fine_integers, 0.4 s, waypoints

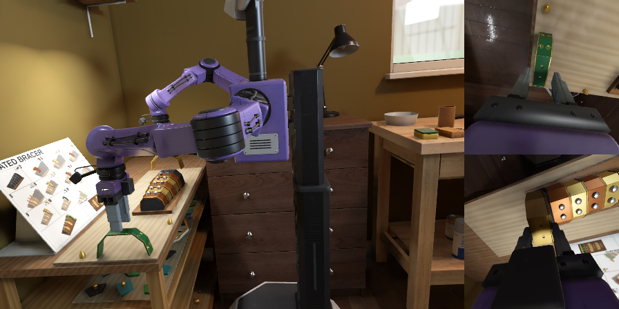R 451 -97 166, -1 0 -100, 4 100 0, 43. L 407 402 100, 0 0 -100, 7 -100 0, 43. Base. Camera -12 1118 444, 15 -96 -24, -99 -13 -8
45079,-9678,16616,-592,-31340,69,4285,40670,40219,10035,-31350,-1139,18,4304,0,0,0

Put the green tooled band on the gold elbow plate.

44981,-8356,11269,1390,-31402,15,4125,40718,40232,9677,-31349,-1277,21,4304,1,2,0
